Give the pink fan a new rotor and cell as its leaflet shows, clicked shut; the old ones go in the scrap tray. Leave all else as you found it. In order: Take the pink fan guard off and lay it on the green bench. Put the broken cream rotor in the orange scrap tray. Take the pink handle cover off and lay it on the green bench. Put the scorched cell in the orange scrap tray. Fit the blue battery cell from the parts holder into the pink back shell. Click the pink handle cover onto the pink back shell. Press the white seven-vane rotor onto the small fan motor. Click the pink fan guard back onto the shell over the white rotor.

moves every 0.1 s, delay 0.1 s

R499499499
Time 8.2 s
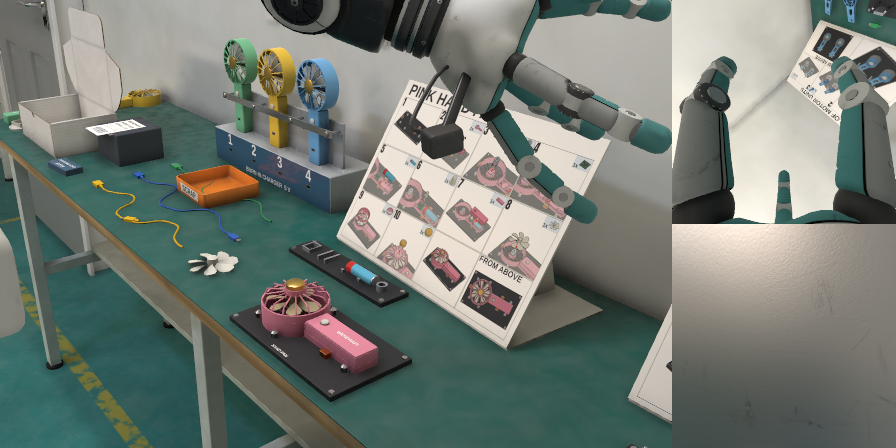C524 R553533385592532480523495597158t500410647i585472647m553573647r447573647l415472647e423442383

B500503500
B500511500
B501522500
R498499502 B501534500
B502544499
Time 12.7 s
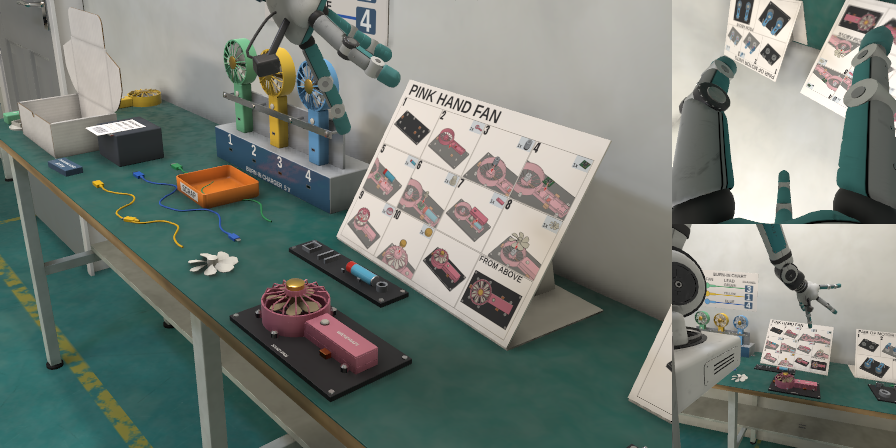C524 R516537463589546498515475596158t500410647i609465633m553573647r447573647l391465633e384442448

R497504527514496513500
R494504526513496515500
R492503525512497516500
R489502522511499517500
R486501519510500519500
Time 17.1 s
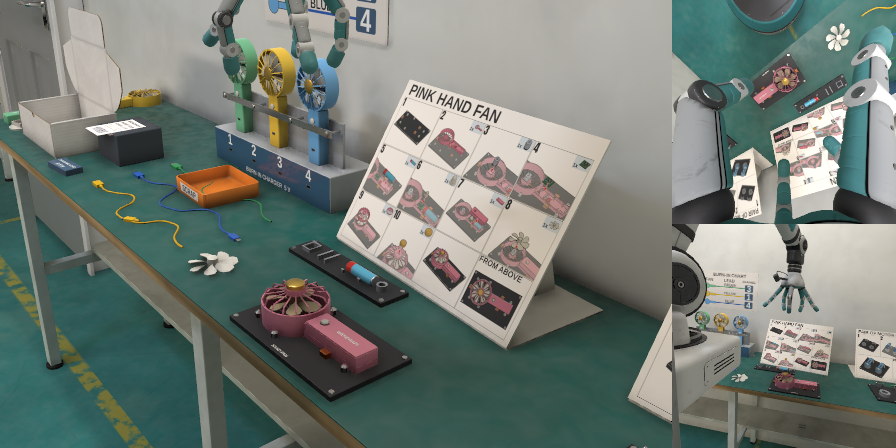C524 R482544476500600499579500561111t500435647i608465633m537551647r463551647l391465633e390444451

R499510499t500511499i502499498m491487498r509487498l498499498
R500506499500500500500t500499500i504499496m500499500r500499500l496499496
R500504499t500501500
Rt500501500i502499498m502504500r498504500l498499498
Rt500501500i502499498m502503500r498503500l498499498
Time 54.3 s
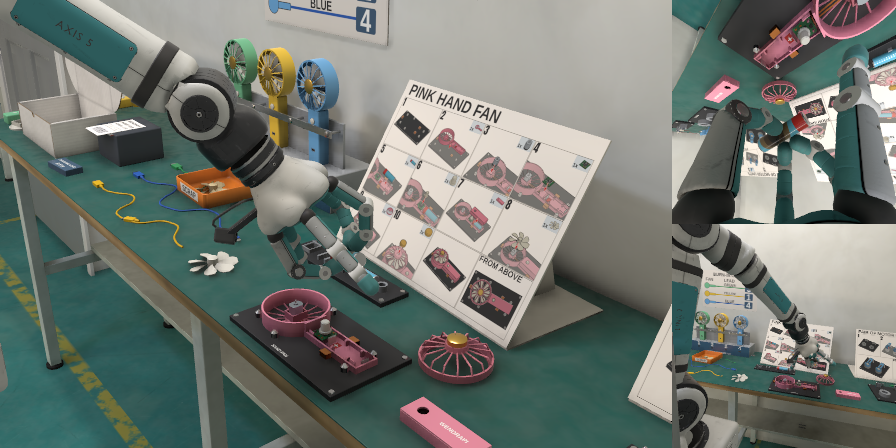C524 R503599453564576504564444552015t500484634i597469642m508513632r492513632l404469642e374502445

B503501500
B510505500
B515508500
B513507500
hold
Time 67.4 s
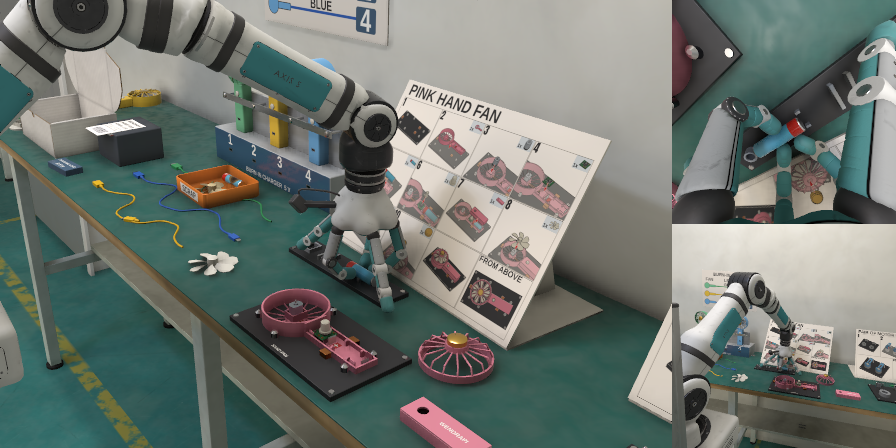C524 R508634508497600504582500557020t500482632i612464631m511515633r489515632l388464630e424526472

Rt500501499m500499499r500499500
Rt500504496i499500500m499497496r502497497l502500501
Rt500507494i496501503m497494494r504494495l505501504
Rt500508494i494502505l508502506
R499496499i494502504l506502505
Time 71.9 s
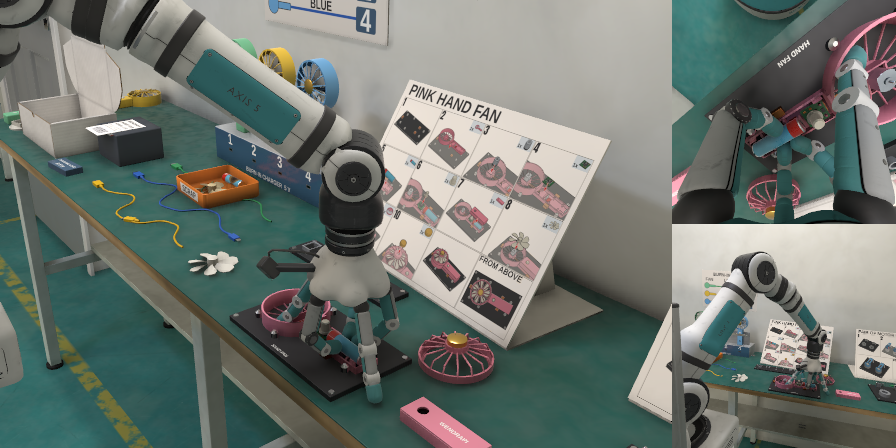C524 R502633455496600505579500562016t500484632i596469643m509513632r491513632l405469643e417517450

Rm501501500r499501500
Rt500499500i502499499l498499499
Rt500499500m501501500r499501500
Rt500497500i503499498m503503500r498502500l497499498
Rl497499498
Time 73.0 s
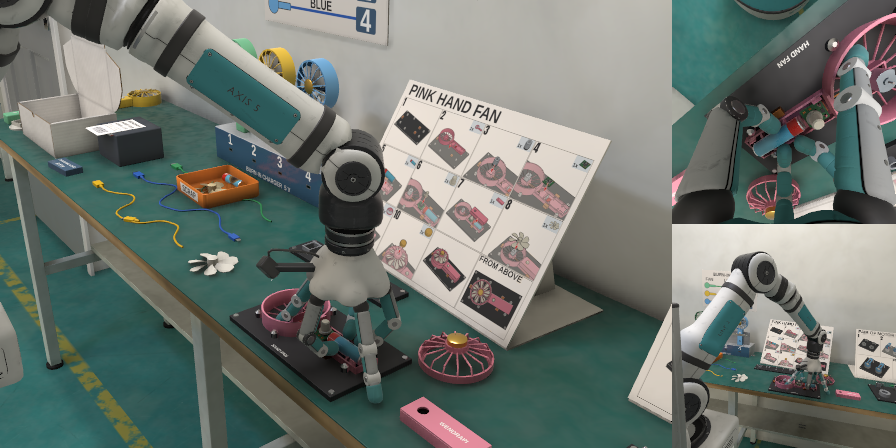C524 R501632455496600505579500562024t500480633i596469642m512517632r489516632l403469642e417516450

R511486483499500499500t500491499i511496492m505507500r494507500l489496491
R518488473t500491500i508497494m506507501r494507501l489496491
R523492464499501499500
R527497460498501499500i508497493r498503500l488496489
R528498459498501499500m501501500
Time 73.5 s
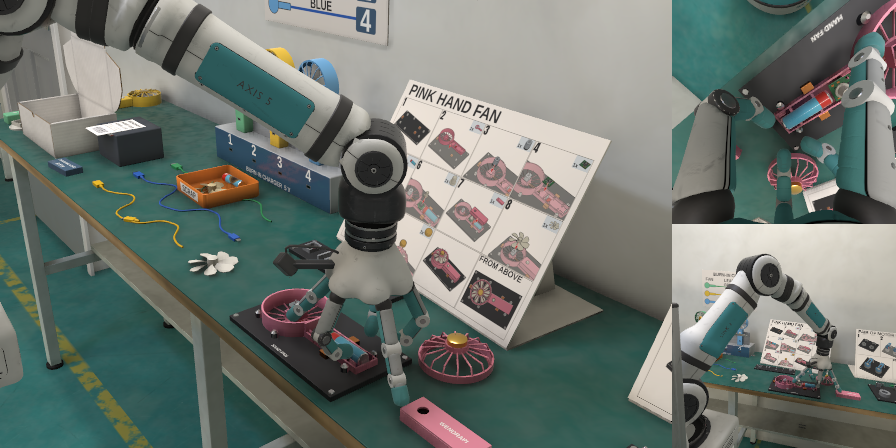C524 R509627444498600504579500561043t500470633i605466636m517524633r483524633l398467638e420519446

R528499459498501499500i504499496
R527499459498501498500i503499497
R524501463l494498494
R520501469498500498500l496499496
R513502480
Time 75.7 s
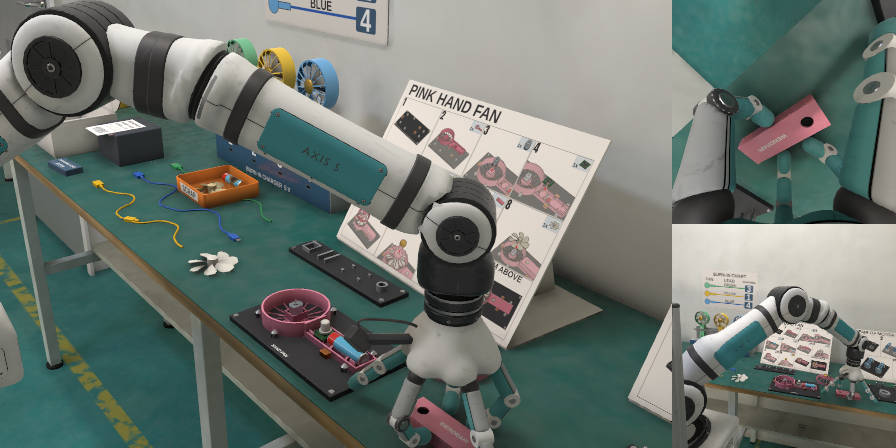C524 R529635416500600499581500559046t500469633i613463629m518525633r482525632l391465633e435535435

Rt500504500m497496500r503496500
Rt500508500m495493500r505493500
Rt500510500m497496500r503496500
Rt500501500m500499500r500499500
Rt500508494i498501502m496494495r504494495l498499498
Rt500515488i494502505m492487490r508487490l501500500
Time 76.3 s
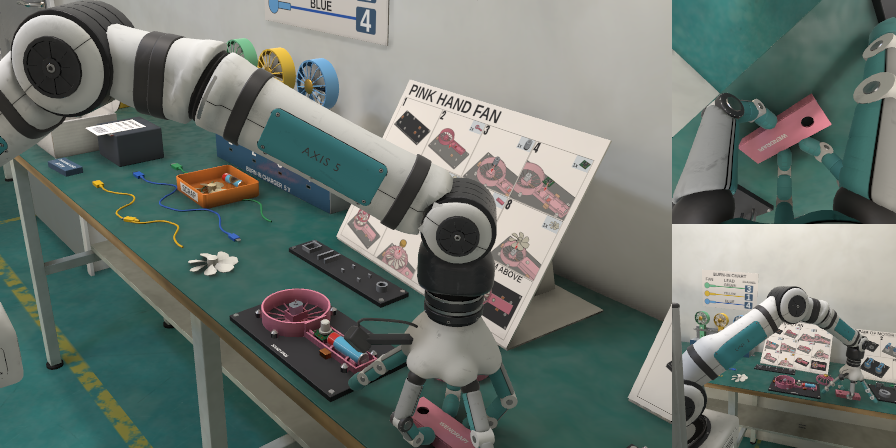C524 R529635416500600499581500559038t500474634i613463629m515522634r485522634l391465633e435535435

Rt500520484m489484486r511483486l504501503
R499498500t500519486i494502505l505502504
R498495501t500520485i494502505m491482487r509483487l504501503
R496490503i494502505m493482488r507483488
R491483511i494502504m495482489r505483489l501500500
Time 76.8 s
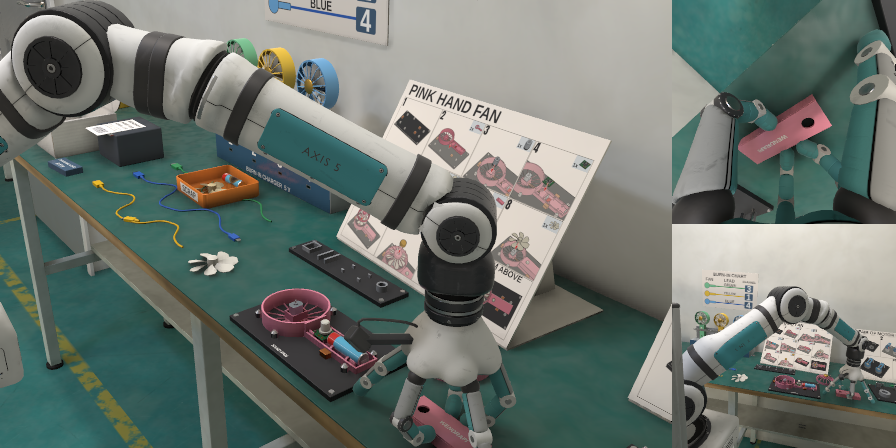C524 R529634416500600499581500559034t500474633i605466635m511522632r489522632l399467639e435535435

R486478520i494502504r504482489
R480476529500499500500i494502504m496482489
R475478536i493502504l497499498
R472484540
R470491542t500521484m497481489r503482489
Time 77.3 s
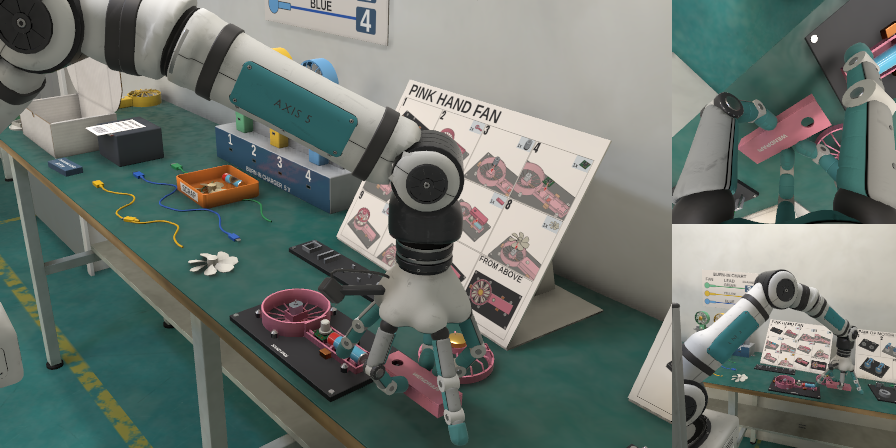C524 R521624428500600499580500559033t500474633i596469642m511522632r489522632l404469643e426524441

R469496543501499500500i496501502m498481489r502481489
R470498543
R473500539
R476502533i498501501m499481489r501481489
R484504521
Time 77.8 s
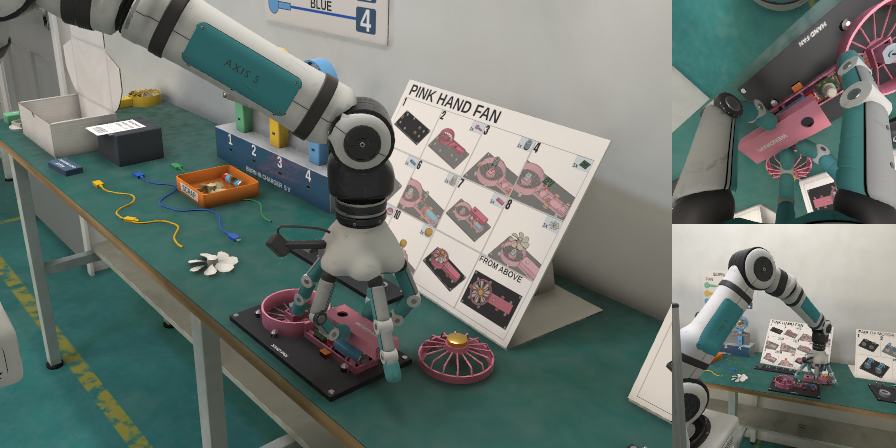C524 R505622451501600500580500560033t500474633i591470645m511521632r489521632l402468641e413514450

R491504511
R496502504
Rt500521483m501481489r500481489
hold
Rm501481490r499481490
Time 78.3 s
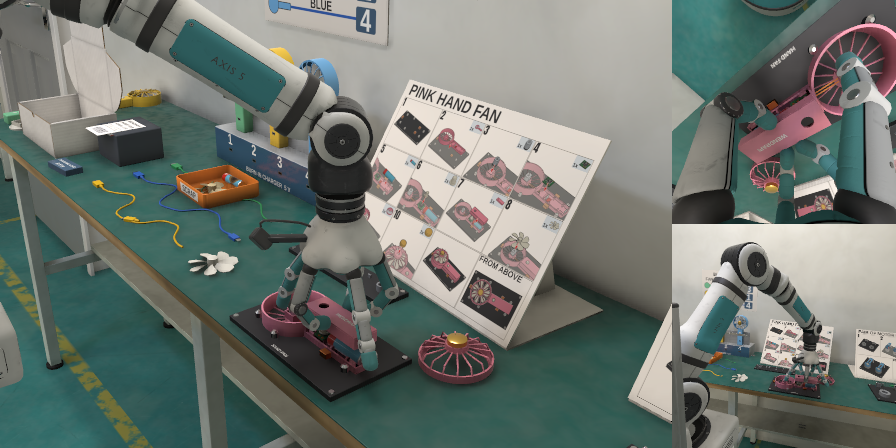C524 R500624457500600500580500560033t500474633i590471645m511521632r489521632l402468641e410513452

hold
Rm502480490r498481490
R500500499
hold
Rm504480490r497481490
hold
Rr496480490
hold
R499501499m505480490r495480490
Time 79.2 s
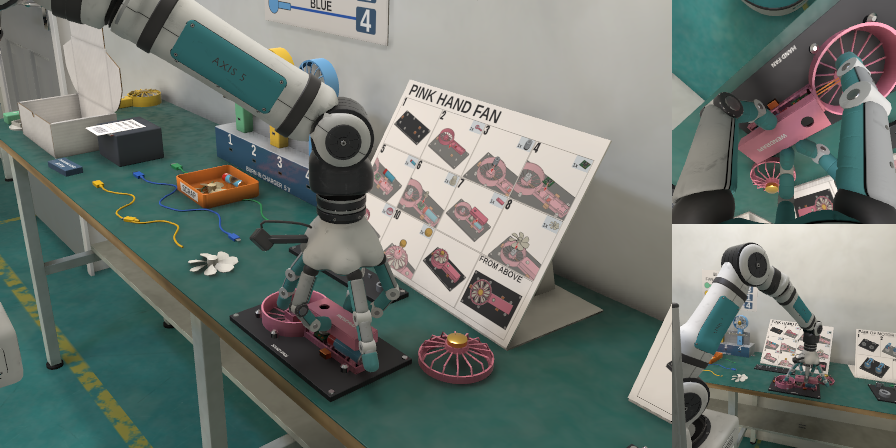C524 R501624457500600500580500560033t500474633i590471645m511521632r489521632l402468641e411513452

R499504500
R499508500
R499512500t500522482m505481491r495481491
R499513499
R499511500
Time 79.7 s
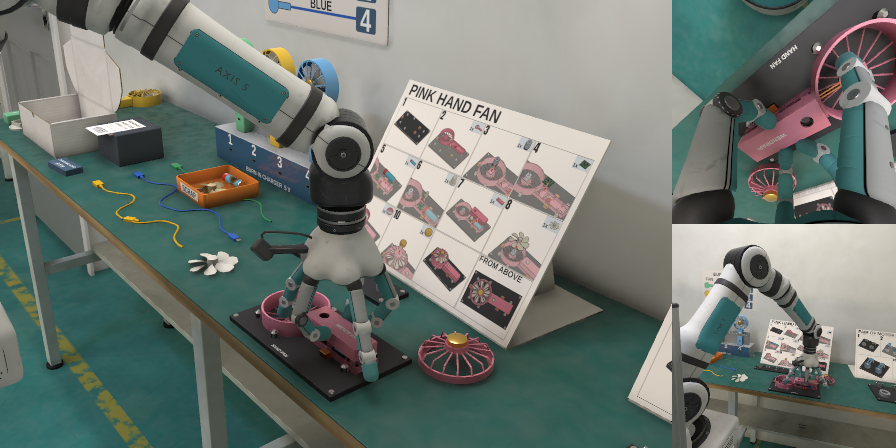C524 R501628457500600500580500560034t500473633i590471645m512520632r487520632l402468641e412514452

R499509500
R498512500m505481491r496482491
R498513499
R497512499t500522485m489485487r511485487
R497511499
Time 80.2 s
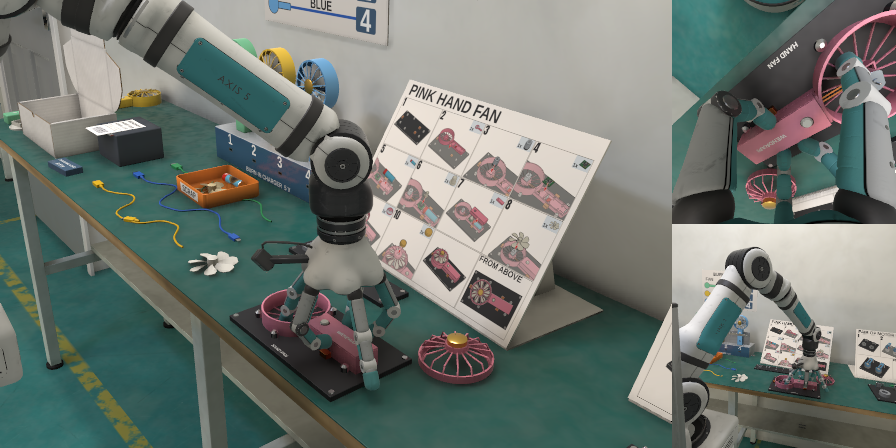C524 R501631457501600500580499560035t500472632i590471645m515520632r485520632l402468641e414515452

hold
R498510499
Rt500520488m492483489r507484489
hold
R499507500
R499505500
R498503500
R498500500
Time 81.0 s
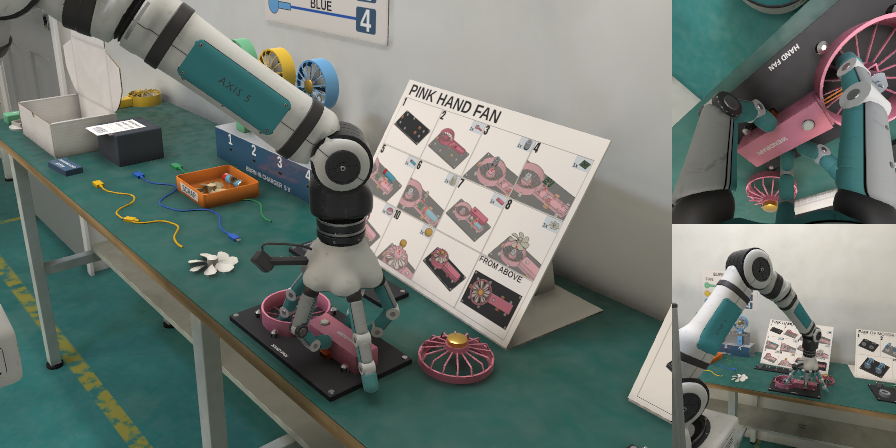C524 R501631457500600500580500560034t500474631i590471645m511522631r489522631l402468641e414515452

R499499500t500510494m496491495r504491495l499500499
R499499500500500500500t500500499m500499500r500499500l499500500
Rt500499499m500500499r500500499
Rt500498499m501501499r499501499
hold
Rt500499500m501501500r499501500l501500501
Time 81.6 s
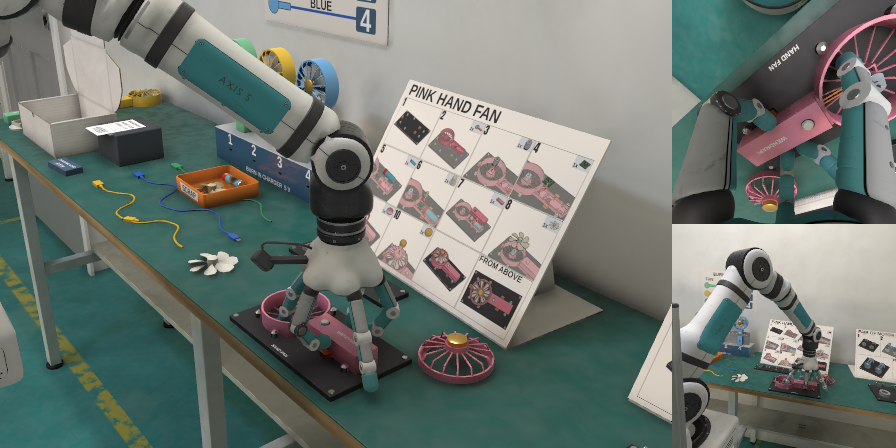C524 R500631457500600500580500560037t500472631i590471645m511523631r488523631l402468641e414515452

Rt500499500m501501500r499501500l500500501
Rl501500501
R499497500i502500499m501501500r499501500l499500499
R498493501500500499500t500500501i512496493m503501501r497501501l493498495
R495488505500500496500t500500502i523492484m502496501r498496501l485495487
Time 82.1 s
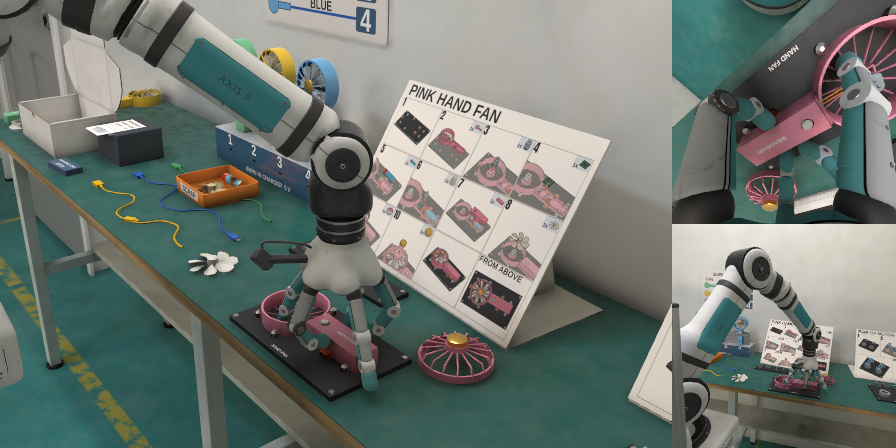C524 R500631457500600500580500560040t500471631i591471645m513524631r487524631l402468641e414515452

R489483511501500492500t500503502m501495501r499495501
R482481518502500488500t500505501
R477483525502500484500t500505500m498496500r502496500
R474487529503500482500t500505500m498497500r502497500
R473492530505499482500t500501499m499499499r501499499
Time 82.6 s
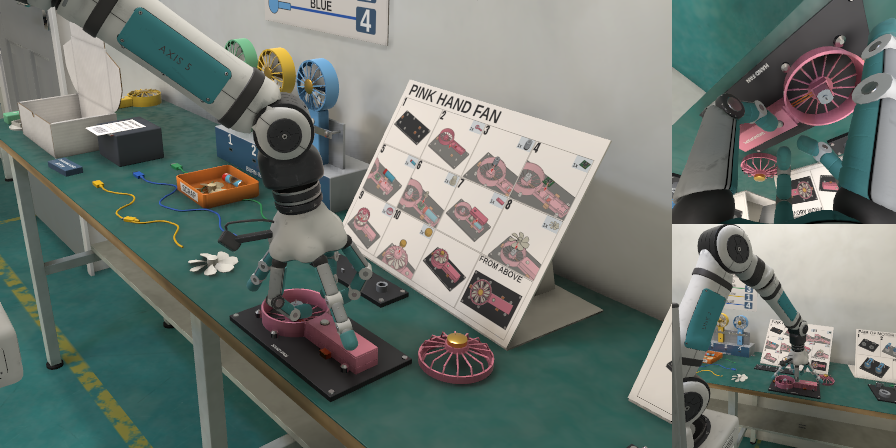C524 R493623466521598502578482560031t500476632i612463629m514519632r486519632l392465634e398507453

R473497531506499482500t500506496i497501503m496495497r504495497l498499498
R472499531508499483500t500501500i500500499m500499500r501499500l495499496
R472500531508499486500t500504499i499501501m498497499r502497499l497499497
R473500531508499490500t500498502i501500499m501501502r499501502l495499495
R474500532507498496500t500499501
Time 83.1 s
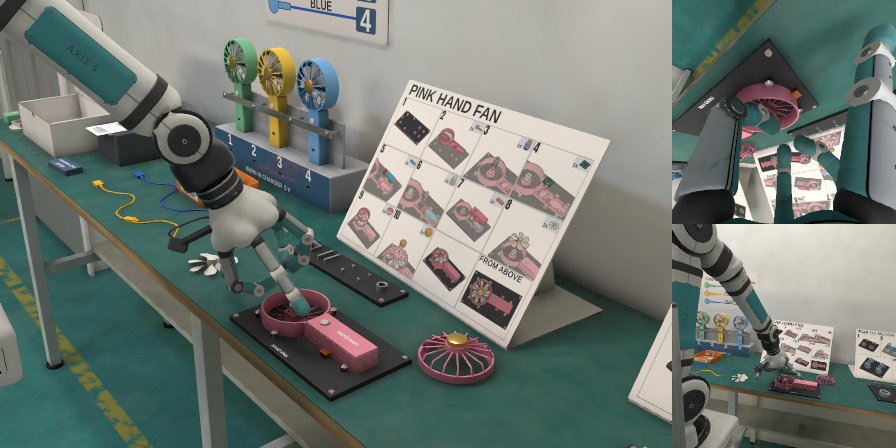C524 R479621483549586514567453557023t500481631i610464632m511516631r489516631l391465633e375501452

R474500532505498501500i504499496l496499496
R475500532503498507500
R475499533501499513500
R475499533498499517500
R476500533495499518500
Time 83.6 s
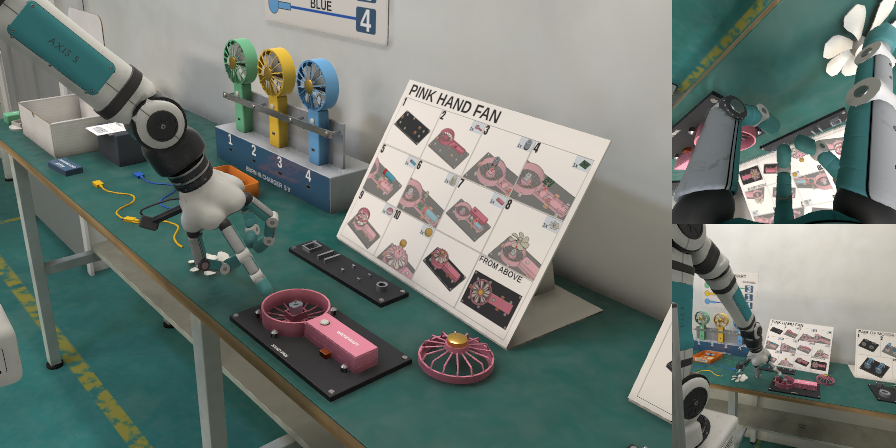C524 R465621501540590519571457555025t500479632i610464632m512516633r488517632l391465633e370501451

R477502533494499519500
R477506532492499519500
R478510530491499517500
R481514527491500515500
R485514520493500512500
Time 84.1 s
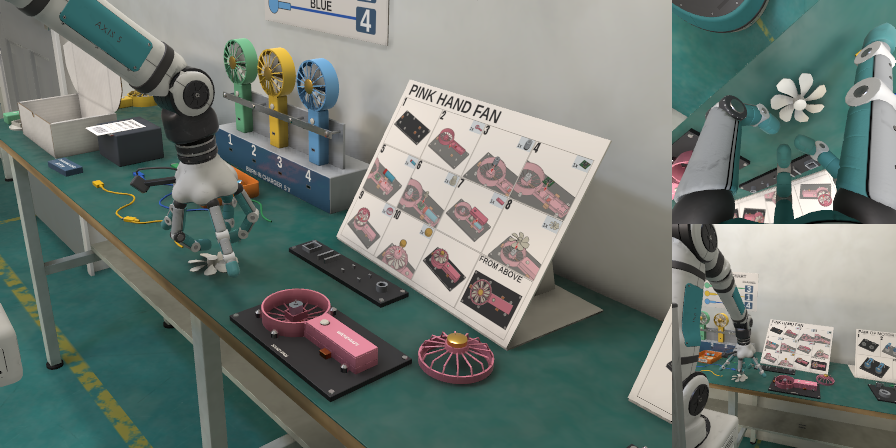C524 R452625517510599506579489560025t500479632i610464632m512517633r488517632l391465633e380503460

R490511512496500508500
R495506505498500504500
hold
R500500499
hold
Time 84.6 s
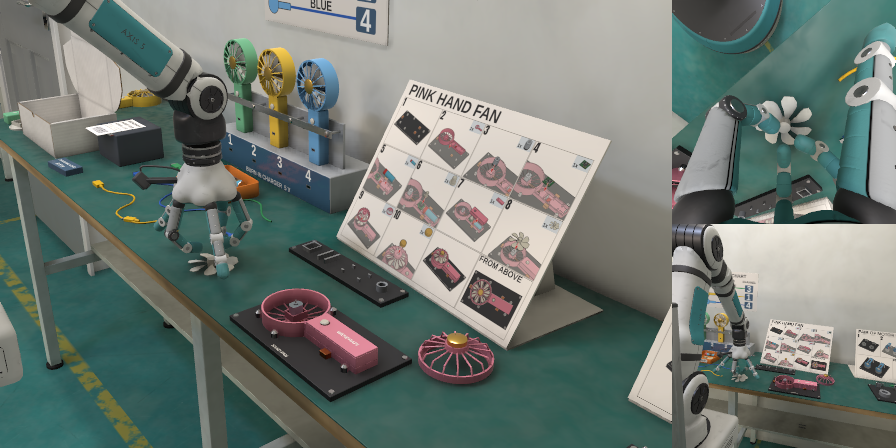C524 R448629522500600499580500560025t500479632i610464632m512517633r488517632l391465633e387505468

hold
hold
hold
R500499498
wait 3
R500503499
R501507499
R501511499
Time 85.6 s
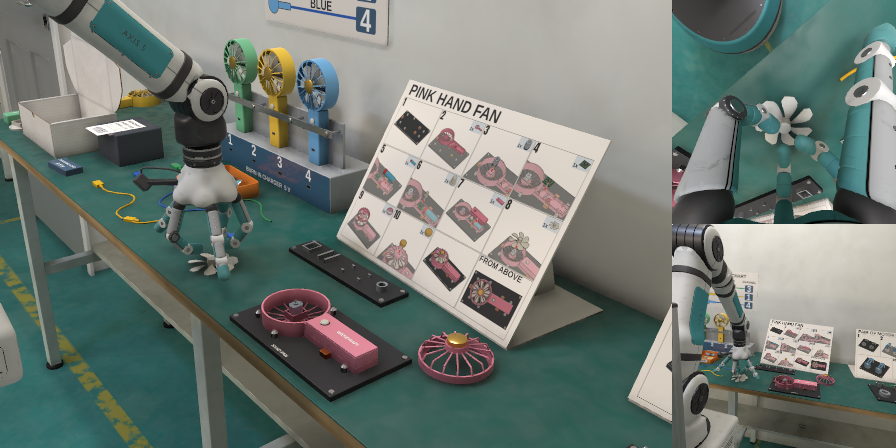C524 R448630522500600499580500560025t500479632i610464632m512517633r488517632l391465633e387505468

R500512498501500500500
R500509498
R500505499
hold
hold
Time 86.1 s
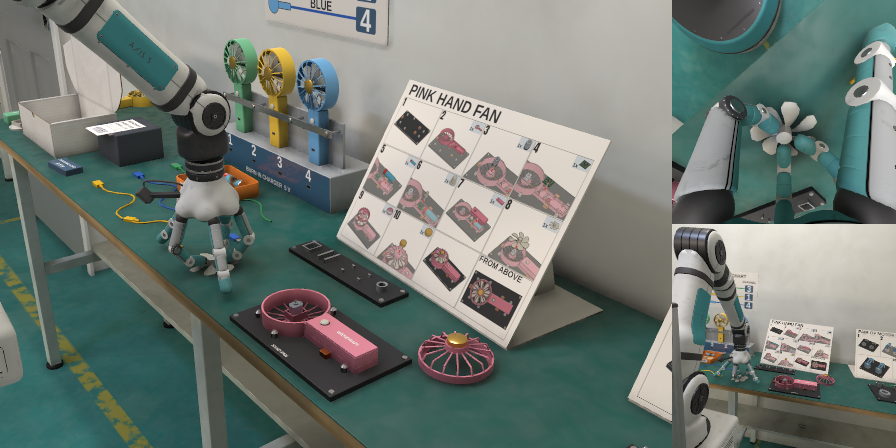C524 R448635522500600500580500560025t500479632i610464632m512517633r488517632l391465633e390507470

Rt500501501i503499497m499499500r501499500
Rt500504501m497496500r503496500
Rt500505500
Rt500505500m497496500r503496500
Rt500505500m497496500r503496500
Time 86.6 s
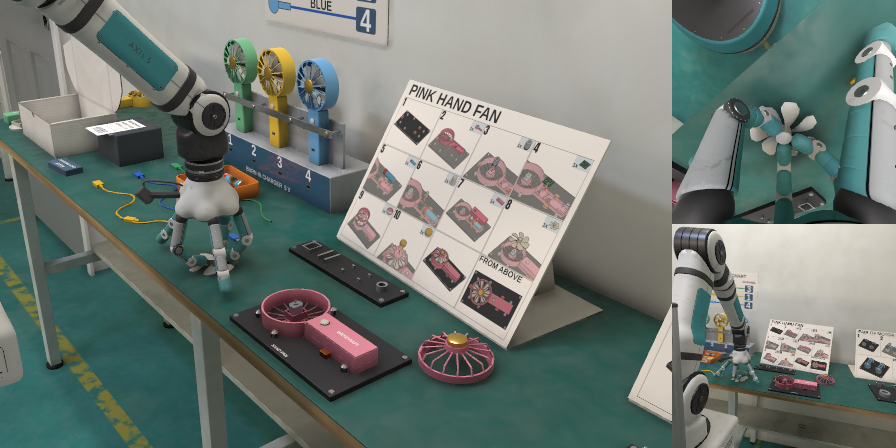C524 R448635522500600500580500560017t500483633i611464631m510513633r490514633l391465633e390507470

Rt500503500m497496500r503496500
Rt500504497i502499498m498497497r502497497l497498497
Rt500511490i499500501m494492491r506491491l499499499
Rt500517484i496501503m490487485r510486485l502500502
Rt500518483i494502505m490486485r510486485l505502504
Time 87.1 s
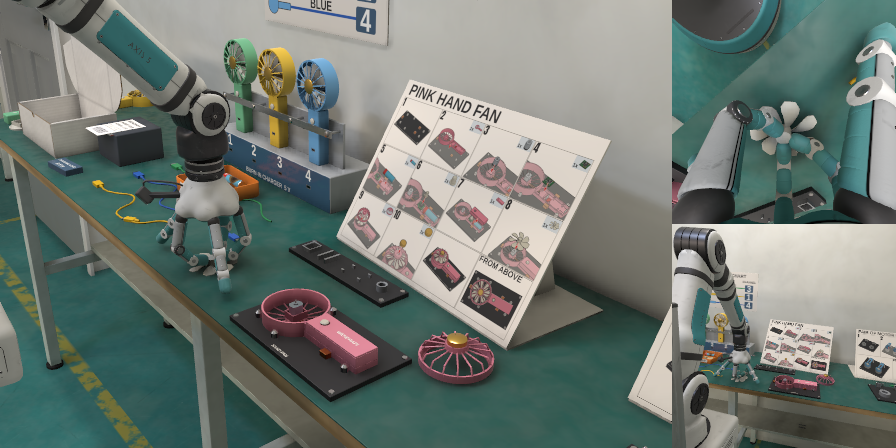C524 R448635522500600500580500560012t500486632i610464632m508511632r492512632l391464633e390507470

Rt500518484i493502505m489485486r511485485l506502505
R500496498i494502505l506502504
R501491496501501499500i494502504l506502504
R505485491504501496500i494502504
R509482485506501492500l506502504
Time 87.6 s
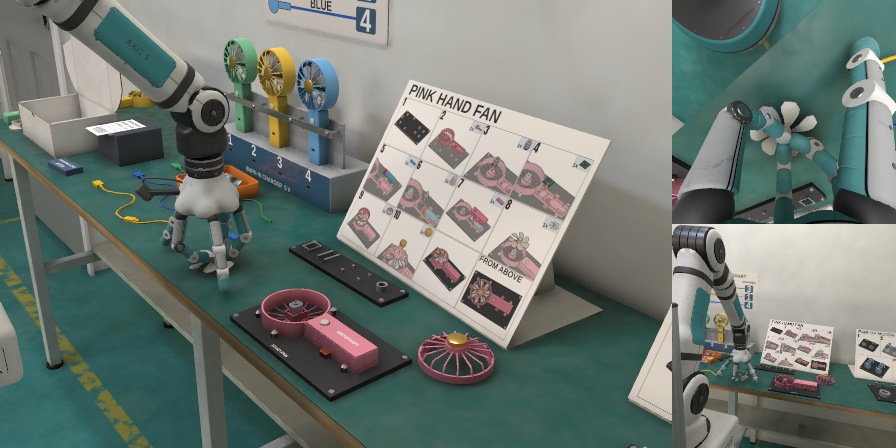C524 R449633521501600501580498560012t500486632i601467639m508511632r491512632l400467639e389506469

R513480479508502488500i495502503l506502504
R516481475509503486500
R518483472510503484500i495501502
R519486471509503484500
R520491471507504485500i496501502
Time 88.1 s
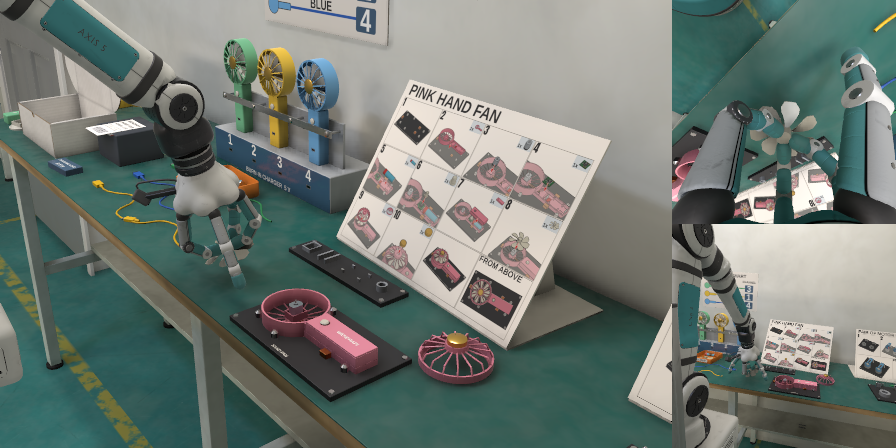C524 R458623510525595517579470554012t500486632i593470643m508511632r491512632l406469643e376502456

R521496471504504487500i496501502
R522499470499504494500
R523499470495504502500
R524499470493503510500
R524499470492503515500
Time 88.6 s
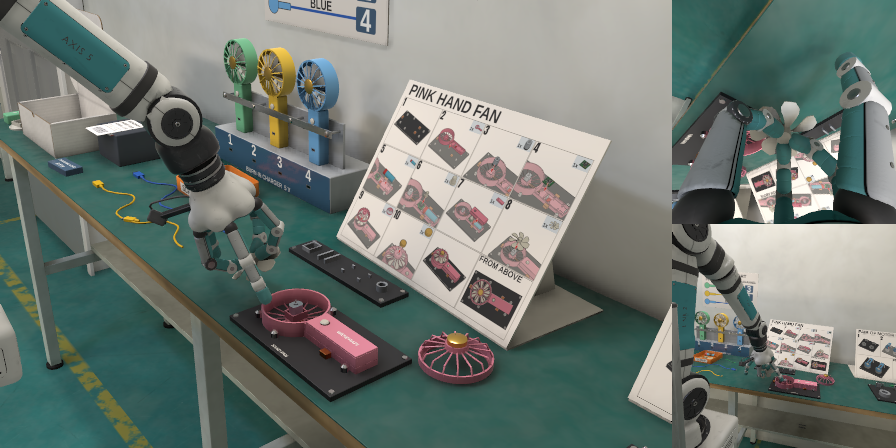C524 R470622494536592515579462548012t500486632i589471645m508511632r491512632l406469644e373501452

R525500471492504517500
R524500471492504517500
R522501473494503516500
R519503477496502514500
R512504485497501509500
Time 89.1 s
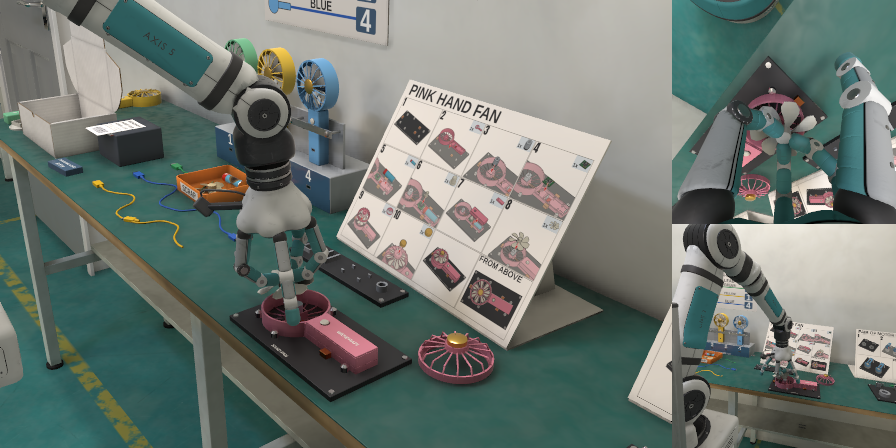C524 R482622479507600502588493547012t500486632i589471645m508511632r491512632l406469644e392505456

R506504492498501504500
R501502496
R500500498
R500499500500500500500
R500499500
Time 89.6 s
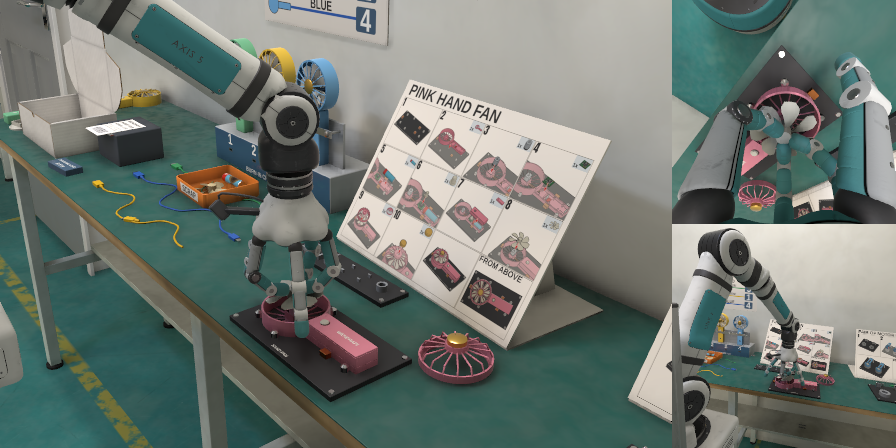C524 R484624476500600500589500546012t500486632i589471645m508511632r491512632l406469644e399508457

hold
hold
R500501500
R500504500
R500507500
R499508500500500501500
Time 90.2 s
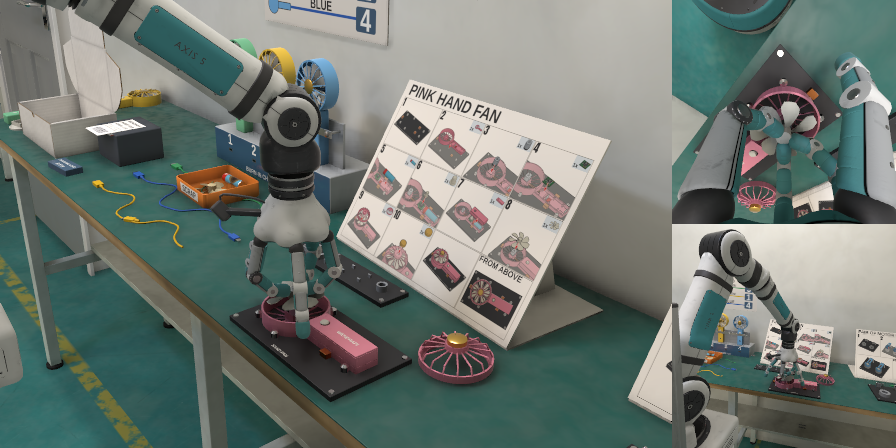C524 R484625476500600500589500546012t500486632i589471645m508511632r491512632l406469644e400508457

R499509500
R499509499
R499511499
R499512499
R498512499
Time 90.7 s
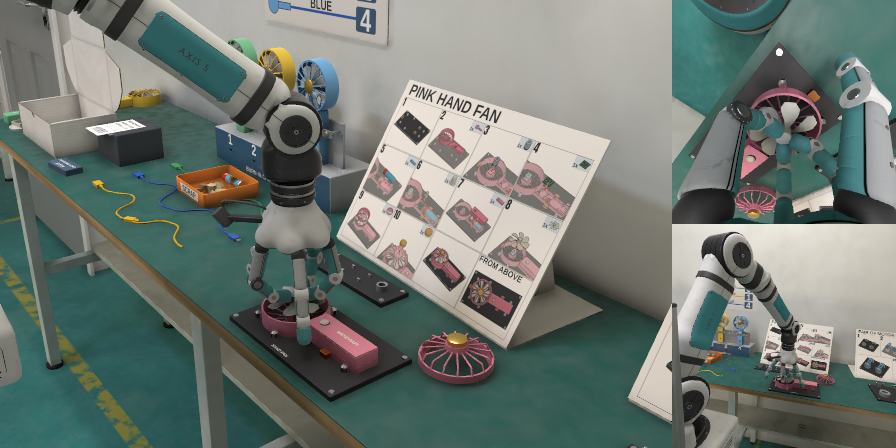C524 R485627476500600500589500546012t500486631i589471645m508511632r491512632l406469644e402509457

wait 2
R498508499
R498505499
R498502499
R498499499t500514489m492489490r509488490
R498498499t500505497m497496497r503496497
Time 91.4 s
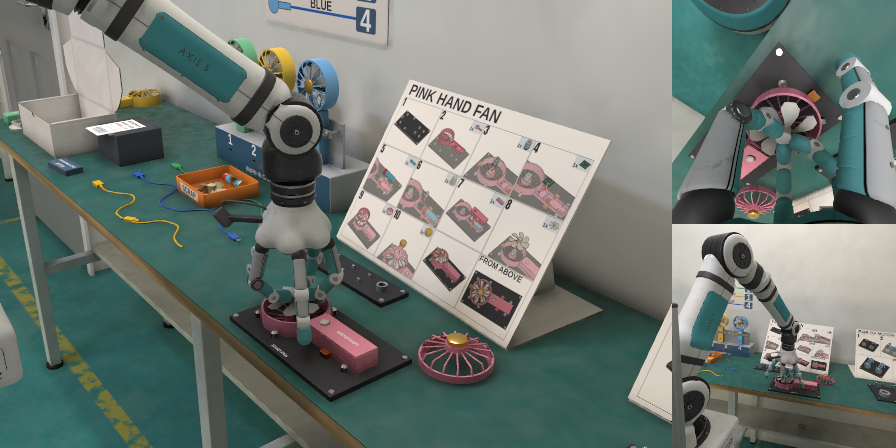C524 R485627476500600500589500546012t500486631i589471645m508511632r491512632l406469644e402509457

Rt500499500m500500499r500500499
hold
Rt500498499m501501499r500501499
Rr500500499
Rt500498499r499500499
Rt500499500m501500500
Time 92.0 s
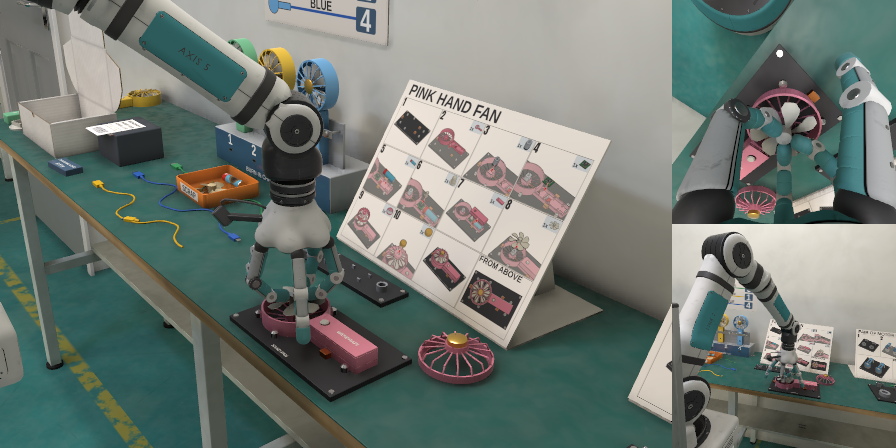C524 R484627476499600500589501546017t500483631i589471645m509513632r490514632l406469644e401509457

hold
R500496499500500499500
R501492498500500498500t500499500m501501499r499501499
R505487497501500494500t500495501i509497495m503505500r497505500l493498495
R509484494502500489500t500491501i513496492m506508501r495508501l489497493
R513483492503500485500t500488501i516495490m507510501r493510501l489496492
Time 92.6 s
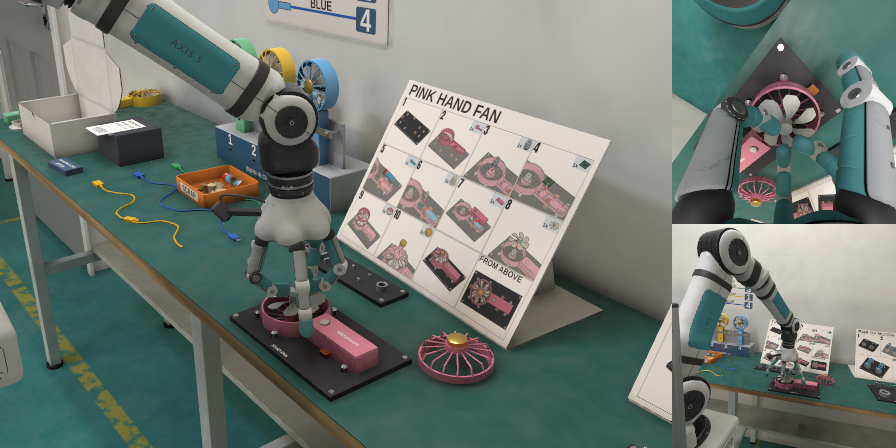C524 R486623476505600501589495546024t500480632i593469643m512516631r488516631l404469642e399507456

R515485490503500482500t500488503i513496491m508511503r493510503l489496492
R516486490503500481500t500488507i510497493m507510507r493510507l492497493
R516486490503500480500t500489510i508498494m506508509r493510511l491497492
R517486490502500480500t500489511m505507509r494509511l494498494
R517487490502500480500t500489508m507510508r493509508
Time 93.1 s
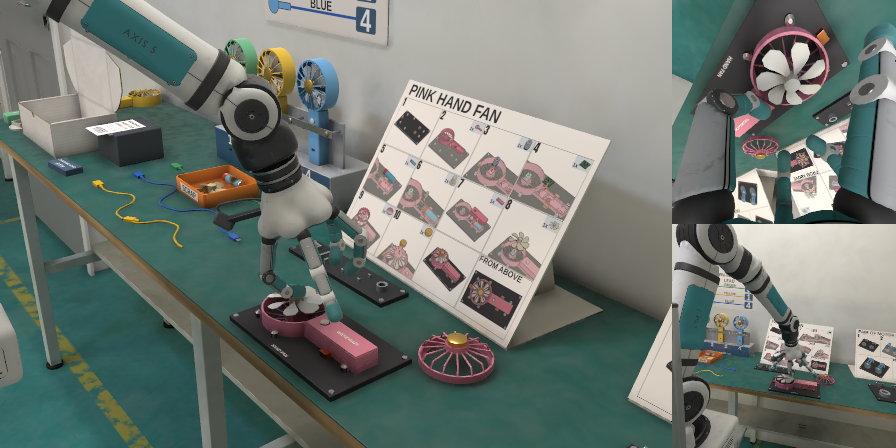C524 R496615471538592506582463544061t500461641i611464631m522530640r477531641l389464631e388504453

R517489490501500482500t500489504i501500499m507510505r493509504l498500498
R518492489501501485500t500489501m508511503r493509502l498500498
R521496489500501489500t500489500m507510501r493509500
R522499488499501494500t500492500i502499498r495507500
R522499488498501497500m503504500l498499498
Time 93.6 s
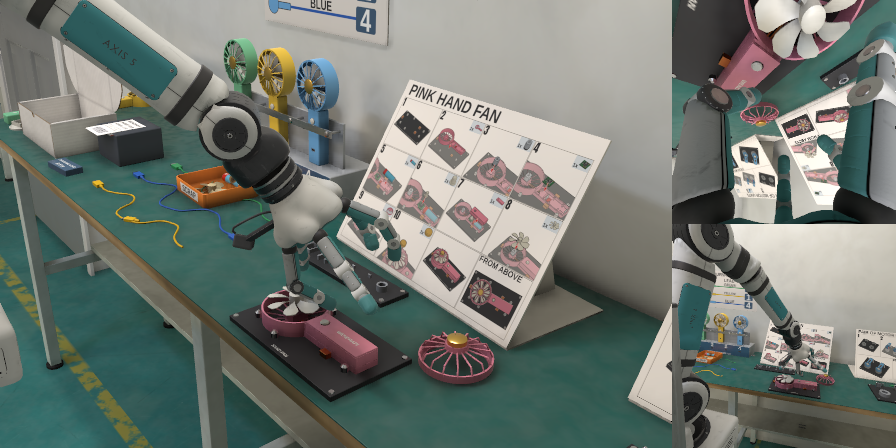C524 R507611466561579507570443543095t500444647i611464631m533545647r467545647l391465633e385503451

R522499488498500500500i502499498
R522500488498500504500
R522500488498501509500l496499496
R522502489498501514500
R522505490498501518500
